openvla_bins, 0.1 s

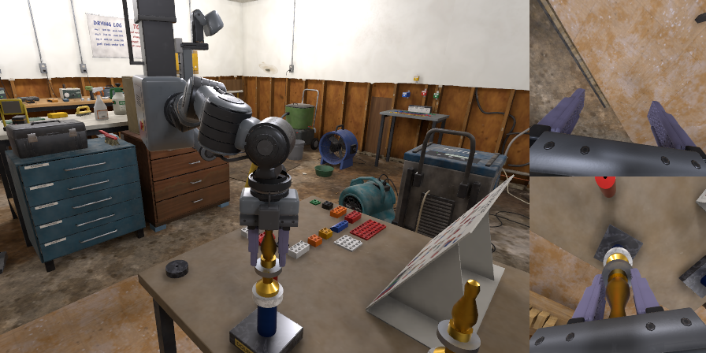R 6 142 551, -2 94 34, 100 2 -2, 39. L 28 -23 1832, -1 94 34, -31 32 -90, 94. Base. Camera 1323, 1 -94 -34

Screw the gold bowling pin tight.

127 133 131 128 128 128 105 128 128 128 128 128 128 255 128 128 128
